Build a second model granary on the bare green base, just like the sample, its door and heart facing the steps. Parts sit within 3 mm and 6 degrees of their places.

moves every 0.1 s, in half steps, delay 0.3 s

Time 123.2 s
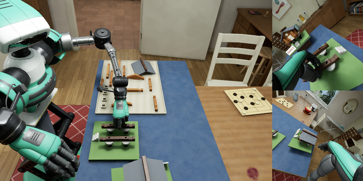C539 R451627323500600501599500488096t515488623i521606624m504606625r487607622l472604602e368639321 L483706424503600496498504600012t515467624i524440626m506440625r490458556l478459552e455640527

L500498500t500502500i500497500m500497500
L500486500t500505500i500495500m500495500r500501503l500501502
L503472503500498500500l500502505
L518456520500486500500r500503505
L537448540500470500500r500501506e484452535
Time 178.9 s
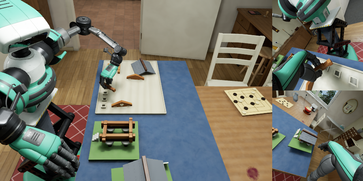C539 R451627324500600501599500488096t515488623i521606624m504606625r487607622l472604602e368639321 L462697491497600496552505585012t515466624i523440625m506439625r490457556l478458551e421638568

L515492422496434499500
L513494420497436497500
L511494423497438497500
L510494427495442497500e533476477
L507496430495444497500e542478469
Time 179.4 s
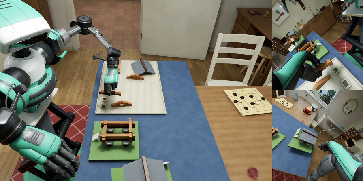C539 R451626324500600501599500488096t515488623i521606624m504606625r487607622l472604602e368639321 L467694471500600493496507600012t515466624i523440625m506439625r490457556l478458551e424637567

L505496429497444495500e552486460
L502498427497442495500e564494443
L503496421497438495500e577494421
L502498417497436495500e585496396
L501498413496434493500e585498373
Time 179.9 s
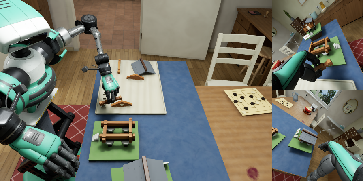C539 R451627324500600501599500488096t515488623i521606624m504606625r487607622l472604602e368639321 L469692452505600492447510584012t515466624i523440625m506439625r490457556l478458551e436633557

L497500414496434493500e576502353
L494500413499434494500e562502338
L491504416499438494500e543506334
L490506420499442494500e522512344
L489512433501450496500e505516367
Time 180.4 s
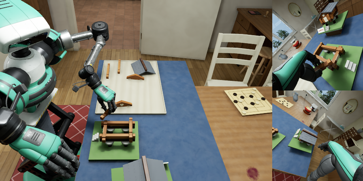C539 R451627323500600501599500488096t515488623i521606624m504606625r487607622l472604602e368639321 L470691433512599494413514547012t515466624i523440625m506439625r490457556l478458551e454633532

L491516447501460496500e496516396
L492522467501474496500e493514432
L497524486500488498500e497510470
L501516498
hold
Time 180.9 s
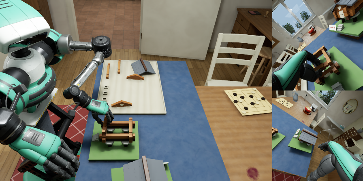C539 R451626323500600501599500488096t515488623i521606624m504606625r487607622l472604602e368639321 L468693414517599500401517500012t515466624i523440625m506439625r490457556l478458551e459637495

hold
L498502500
hold
hold
hold
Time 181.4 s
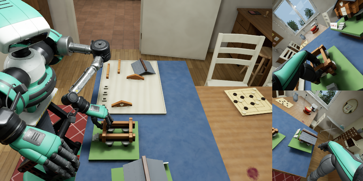C539 R451627324500600501599500488096t515488623i521606624m504606625r487607622l472604602e368639321 L467696412517598501402517495012t515466624i523440625m506439625r490457556l478458551e458639491

L498502500499502496500
L496504501499504494500
L498506500499504494500
L500508502
L500510502
L500512500
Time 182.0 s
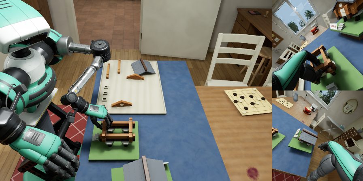C539 R451627323500600501599500488096t515488623i521606624m504606625r487607622l472604602e368639321 L467697412520598500402520496012t515466624i523440625m506439625r490457556l478458551e458639491

L500512500
L498512500
hold
L500504500
hold
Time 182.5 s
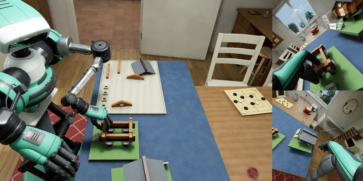C539 R451627323500600501599500488096t515488623i521606624m504606625r487607622l472604602e368639321 L467699412521598500402521497012t515466624i523440625m506439625r490457556l478458551e458640491

hold
L500504500t501487496i499506498m500505498
Lt500495498i500502499m500502499
Lt500501500i500499500m500499500
L500502500t500501500i500499500m500499500
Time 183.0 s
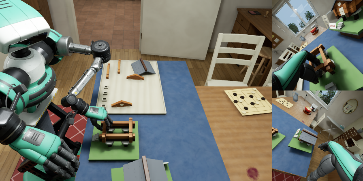C539 R451627323500600501599500488096t515488623i521606624m504606625r487607622l472604602e368639321 L467699412521598500402521497012t515466624i523440625m506439624r490457556l478458551e458641491

Lt500502500i500498500m500498500
L500498500t500502500i500498500m500498500
L500484500t500505500i500495500m500495500r500500501l500500501
L501468506t500505500m500496500r500500503l501502503
L514456531500500502500r501503505l501503504
L530452561r500502506l500501503e506464573
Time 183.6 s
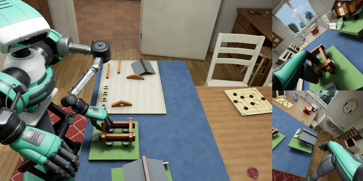C539 R451627323500600501599500488096t515488623i521606624m504606625r487607622l472604602e368639321 L467698412521598500402521497019t515470624i524436625m506436625r490457556l478458551e458640492

L544462592499500504500r500501503l500501502e501462609
L549476613r500500502l500500502
L548488624501500504500r500500502
L544496625501500506500l501500502
L540500626r500500502e450492635
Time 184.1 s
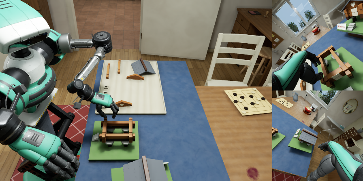C539 R451626323500600501599500488096t515488623i521606624m504606625r487607622l472604602e368639321 L475687430519598499402519497026t515473624i524433625m506433625r490460562l478460556e459634513

L538502626501500504500r500500502l500500502e435492628
L532504628501500506500r500500502l500500502e422498623
L529506631r500500502e411504611
L521510633499500504500e398510602
L517512632500500506500
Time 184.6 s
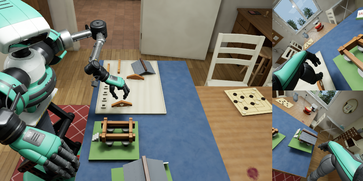C539 R451626323500600501599500488096t515488623i521606624m504606625r487607622l472604602e368639321 L486687463514599500401514498026t515474624i524433625m506433625r490460565l478461558e444633548

L513512633
L509514632501498504500
L502516631501498506500
L499518632
L492518632499500504500
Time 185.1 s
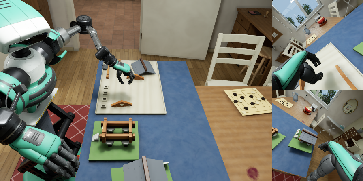C539 R451627324500600501599500488096t515488623i521606624m504606625r487607622l472604602e368639321 L490689498511599500401511498026t515474624i524433625m506433625r490460566l478461559e415638571

L486520632499500504500
L483522630501500504500e407516507
L479526627501500506500e418516502
L474528624e427512498
L472526625501500504500e434508494
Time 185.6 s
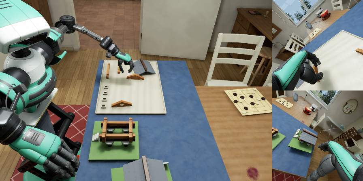C539 R451626324500600501599500488096t515488623i521606624m504606625r487607622l472604602e368639321 L488693533507600500400507497026t515474624i524433625m506433625r490460566l478461559e388642577

L466534624501500504500e444506491
L460540619501500504500e450506490
L462542611501500504500e465504492
L464546596501500504500e476504494
L475548570e487502497
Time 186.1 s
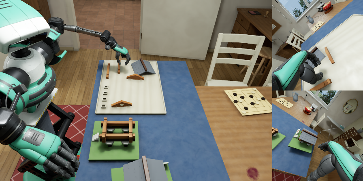C539 R451627324500600501599500488096t515488623i521606624m504606625r487607622l472604602e368639321 L480701566503600500400503497026t515474624i524433625m506433625r490460566l478461559e371644575

L481548546500500502500e496504499
L491536521
L497526505
L500514500
hold
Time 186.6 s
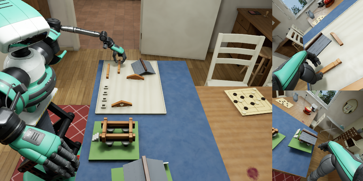C539 R451627324500600501599500488096t515488623i521606624m504606625r487607622l472604602e368639321 L474712582500600500400500497026t515474624i524433625m506433625r490460566l478461559e368645575

hold
L500516498
L500530498
L500532500
L500528500t500498500i500502500m500502500
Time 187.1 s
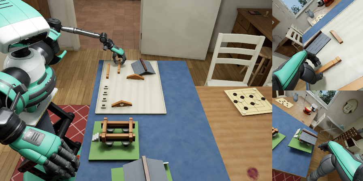C539 R451627323500600501599500488096t515488623i521606624m504606625r487607622l472604602e368639321 L474715582500600500400500497026t515474624i524433625m506433625r490460566l478461559e369645575

L500518500t500496500i500505500m500504500
Lm500504501
L500504500t500496500i500505500m500504500
Lt500497500i500505500m500504500
Lt500497500i500505500m500505500
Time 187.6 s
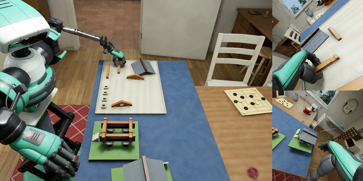C539 R451627324500600501599500488096t515488623i521606624m504606625r487607622l472604602e368639321 L474720582500600500400500497020t515471624i524437625m506436625r490460566l478461559e370645575

L500500500t500496500i500505500m500504500
L500486500t500501500i500500499m500502500
L500472500t501493498i499503499m500502499r500500499
L500472500t501487496i499506498m499504498r500500497l501500498
L500482500t502481494i499509497m499507496
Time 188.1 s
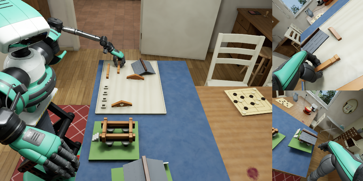C539 R451627324500600501599500488096t515488623i521606624m504606625r487607622l472604602e368639321 L474719582500600500400500497014t515469625i524441626m507440626r490460566l478461559e370645575

L500492500t502483495r500500497l501500497
Li498509497m500508497r500500497
Ll500500498
Lr500500497l500500498
L501498498500502500500r500500497l500500498
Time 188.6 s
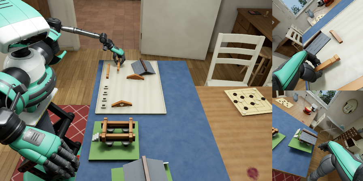C539 R451627323500600501599500488096t515488623i521606624m504606625r487607622l472604602e368639321 L474714582501600500400501497011t515467624i524442625m506441625r490460562l479460556e369644575

L501480487500504500500
L503462470500508500500r500499497l500499498e489504497
L505450437500516500500e491506496
L506446403500524500500e498500499
L507450381500530500500r500499499l500499498e504496501
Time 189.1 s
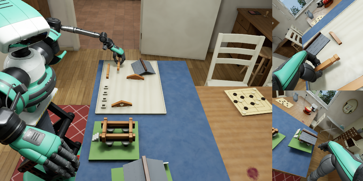C539 R451627324500600501599500488096t515488623i521606624m504606625r487607622l472604602e368639321 L474711581501600500400501499011t515467624i524441626m506441625r490460559l479460554e368644575

L509458372498532500500e516496504
L510468368498532500500e533500508
L511474365498534500500m499508496r499499499
L511476365500534500500
L507482364500534502500
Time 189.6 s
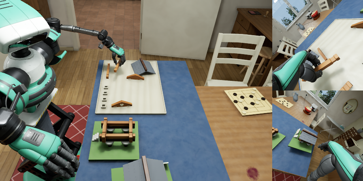C539 R451627323500600501599500488096t515488623i521606624m504606625r487607622l472604602e368639321 L476698549501600500403501526011t515467624i524441626m506441625r490458557l478459551e370644575

L509482364498534500500
L509484364498534500500
L509486364498534500500
L509486364498534499500
L509488364498534499500
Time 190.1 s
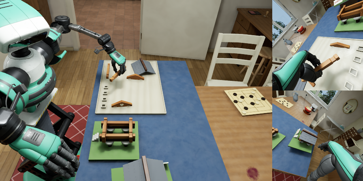C539 R451627323500600501599500488096t515488623i521606624m504606625r487607622l472604602e368639321 L478692517500600500414500552011t515467624i524441626m506441625r490458556l478459551e384642577

L509490364500534498500
L511492363500534500500e620476451
L511492363498534500500e618474435
L511494363498534499500t501483495m500507497r500499500e610478422
L509496364498534499500e600484415
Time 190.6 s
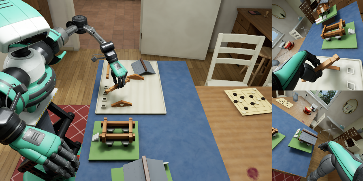C539 R451627324500600500599500488096t515488623i521606624m504606625r487607622l472604602e368639321 L480689477500600500437500578011t515467624i524441626m506441625r490458556l478459551e421637568

L509496364498534499500e591486405
L509498364498534499500e583492394
L511502363498534499500e572498387
L511504363498534499500
L510510369498532499500
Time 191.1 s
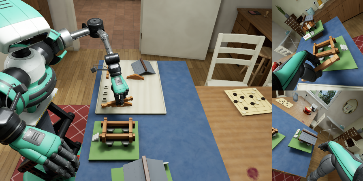C539 R451626324500600501599500488096t515488623i521606624m504606625r487607622l472604602e368639321 L481687444500600500462500592011t515467624i524441626m506441625r490457556l478459551e443634550

L511512380498528499500
L509520407498522499500
L506524434498516499500e510512434
L504526468500508498500
L506520492
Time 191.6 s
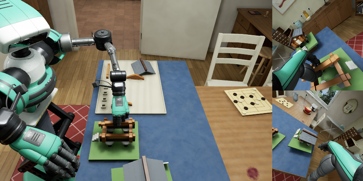C539 R451627323500600501599500488096t515488623i521606624m504606625r487607622l472604602e368639321 L483689408499600499491501600011t515467624i524441626m506441625r490457556l478459551e459638513

L505514503498500499500
L500506502498500499500
hold
hold
L502502501
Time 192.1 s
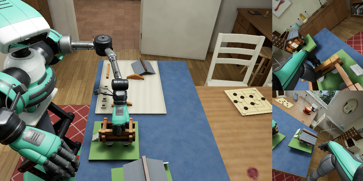C539 R451627324500600501599500488096t515488623i521606624m504606625r487607622l472604602e368639321 L484693404500600498495502600011t515467624i524441626m506441625r490457556l478459551e459640509

L502504501
L502506501
L502508501502502500500
L500510500
L500512500
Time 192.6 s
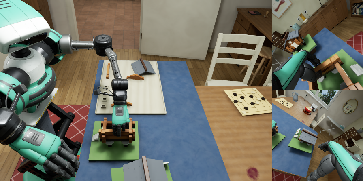C539 R451627323500600501599500488096t515488623i521606624m504606625r487607622l472604602e368639321 L484694404501600498495502600011t515467624i524441626m506441625r490457556l478459551e459641509

L500512500
L500512500
L500510500
hold
hold
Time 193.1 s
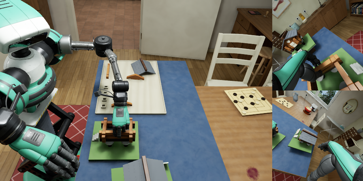C539 R451627323500600501599500488096t515488623i521606624m504606625r487607622l472604602e368639321 L484696404501600499496501600011t515467624i524441626m506441625r490457556l478459551e459642508

L500504500t501487496i499507498m500506497
Lt500496499i500502499m500502499
Lt500501500i500499500m500499500
Lt500501500i500499500m500499500
Lt500502500i500498500m500498500
L500504500t500502500i500497500m500497500
Lt500505500i500493500m500494500r500501501l500501501
Lm500494500r500500503l501503503
Lr500501504l500501504
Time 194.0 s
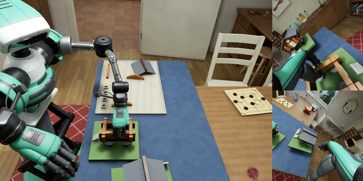C539 R451627323500600501599500488096t515488623i521606624m504606625r487607622l472604602e368639321 L484697404501600499496501600017t515470625i524439626m507438625r490457556l478459551e459642508

Lr500501503l500501503
Lr500503504l500500505
Lr500502504
Ll501500504
L500500500r500500502
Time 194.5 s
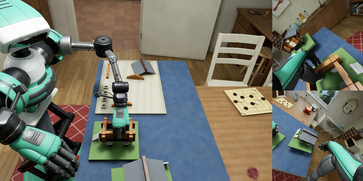C539 R451627323500600501599500488096t515488623i521606624m504606625r487607622l472604602e368639321 L484697404501600499496501600027t515474625i524433626m507432625r490459561l478461555e459642508

L500496500r500500502
L500482500
L500466506500498500500r500500502
L502444531498492500500
L501432562499484502500e490454566
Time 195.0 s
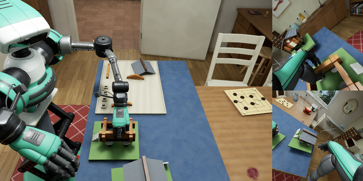C539 R451627323500600501599500488096t515488623i521606624m504606625r487607622l472604602e368639321 L484695404501600499496501600027t515474625i524433626m507432625r490460565l479461559e459642508

L502442598499474504500e480454594
L501464626500468506500e465466616
L500484638500464506500
L499492641500462506500
L494502640500462508500
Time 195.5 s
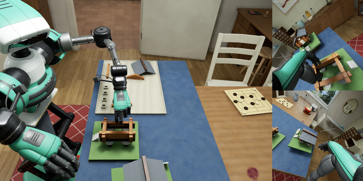C539 R451627323500600501599500488096t515488623i521606624m504606625r487607622l472604602e368639321 L485681423499600498479502598027t515474625i524433626m507432625r490460566l479461559e455633528

L492506638500462508500e418498607
L488510639500462506500
L484512640498462507500
L482516641498464507500
L480520639498464507500
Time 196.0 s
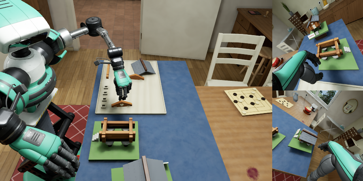C539 R451627323500600501599500488096t515488623i521606624m504606625r487607622l472604602e368639321 L483681459495600495447502585027t515474625i524433626m507432625r490460566l479461559e435633558

L475522638498462507500
L473524637498462507500
L468526636497462505500
Re500492500 L466530634497464505500e367520513
L464532635495464505500e372522501
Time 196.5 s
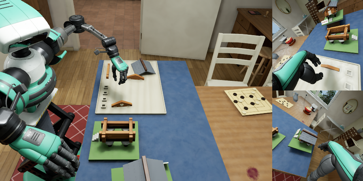C539 R451627324500600501599500488096t515488623i521606624m504606625r487607622l472604602e368639321 L478685495493599489421501562027t515474625i524433626m507432625r490460566l479461559e402639575

L464534633495464503500e380520489
L459536630497464503500e390514480
L456540627497464503500e400510474
L455544625495464503500e412510471
L453550623495466503500
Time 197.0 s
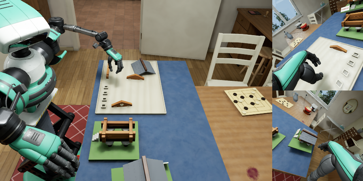C539 R451627324500600501599500488096t515488623i521606624m504606625r487607622l472604602e368639321 L469692530495598482405501532027t515474625i524433626m507432625r490460566l479461559e369644575

L457552614496468501500
L459558599498472500500
L467558574498478500500e475512484
L479554547498486500500
L491542521
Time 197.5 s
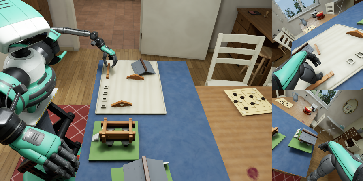C539 R451627323500600501599500488096t515488623i521606624m504606625r487607622l472604602e368639321 L459703558500597477400501505027t515474625i524433626m507432625r490460566l479461559e353646569

L498526507
L500514502
L500506500
hold
hold
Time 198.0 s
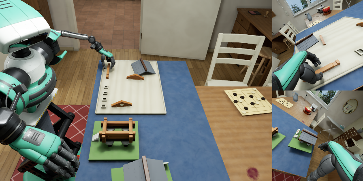C539 R451626323500600501599500488096t515488623i521606624m504606625r487607622l472604602e368639321 L455714567501597476400500497027t515474625i524433626m507432625r490460566l479461559e349648567

L500516498500498500500
L500530498
L500534498
L500528500t500496500i500504500m500503500
L500518502t500494500i500506500m500505500
Li500506500
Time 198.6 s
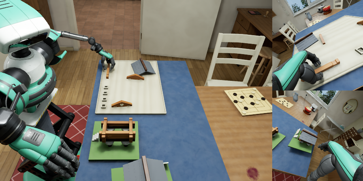C539 R451627323500600501599500488096t515488623i521606624m504606625r487607622l472604602e368639321 L455717567501597476400500496027t515474625i524433626m507432625r490460566l479461559e350648567

L498508500t500495499i500507499m500505500
Lt500495499i500506499m500505500
L498508500500500502500t501500500i500504500
L498504499t501501500i499500500m499504500
L496490499t501496499i499502499m499501500r500500499
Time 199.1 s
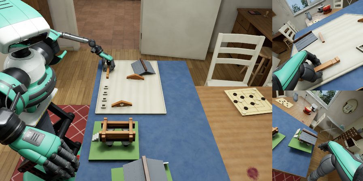C539 R451627323500600501599500488096t515488623i521606624m504606625r487607622l472604602e368639321 L455720567502597476400501496015t515468624i524440626m507437625r490460566l479461559e351649567

L498476500t501488497i499505498m499502499r500499498l500500498e490500494
L500472500t501482494i499508497m500504497r500500497
L500480500t501488496i499506498m500504498r500500497l501500497
L500492500t501489497i499507498m500505498r500500497
Lr500500497l501499498
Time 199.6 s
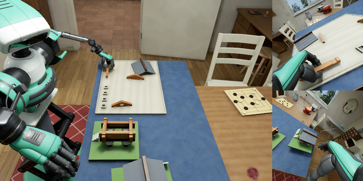C539 R451627324500600501599500488096t515488623i521606624m504606625r487607622l472604602e368639321 L455717567501597476400500496013t515467624i524441625m506439625r490460565l479461558e350648567

Lr500500497l501500498
L500502500
L501498498r500500497l500500498
L506480490500504500500
L513460476500508500500r500499497l500500498
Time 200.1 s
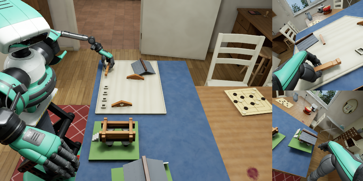C539 R451627323500600501599500488096t515488623i521606624m504606625r487607622l472604602e368639321 L455715567501597476400500496012t514467624i524441625m506439625r490460561l479460555e349648567

L527448446500516500500
L540446415500526500500l500499498
L550450395500534500500e554496527
L553458383500538500500r500499499e574500531
L551464378500538500500e584498530
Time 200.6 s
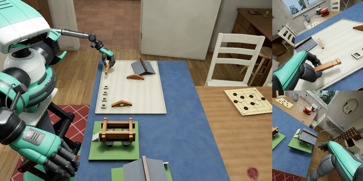C539 R451626324500600501599500488096t515488623i521606624m504606625r487607622l472604602e368639321 L457707561500597476400500502012t514467624i524441625m506439625r490460558l479460552e351646568

L549470376500538498500
L544476373498538499500r499498499l500499500
L542478372498540499500t502488496
L537480371500540500500t502486496i498508498m500506498
L535482369500540498500t502484495i498509497m500507497
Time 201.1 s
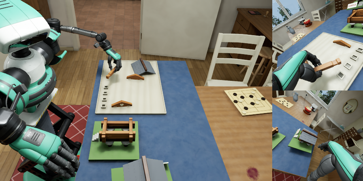C539 R451627324500600501599500488096t515488623i521606624m504606625r487607622l472604602e368639321 L471695527492597478408501538012t514467624i524441625m506439625r490459556l478459551e377644576

L533486368500538498500t502484495
L530488367500538498500e628478468
L524490366498540499500m499507497e625472454
L519490365498540499500
L517494364500538498500
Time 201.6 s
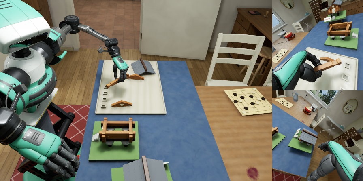C539 R451626324500600501599500488096t515488623i521606624m504606625r487607622l472604602e368639321 L479690496485597482425500566011t514467624i524442626m507440625r490457556l478458551e404640575

L515496362500538498500
L511498363498540499500e598490405
L507500366498538499500e587494395
L502506371498536499500e574500393
L499512381498534499500
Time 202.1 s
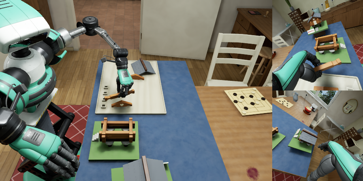C539 R451627323500600501599500488096t515488623i521606624m504606625r487607622l472604602e368639321 L484688457479597490457500590011t514467624i524442626m506440625r490457556l478458551e441635552

L499518405498526499500
L500522434498518499500
L500526469
L502520491500502498500
L503514503t503486496i498508497m499506498
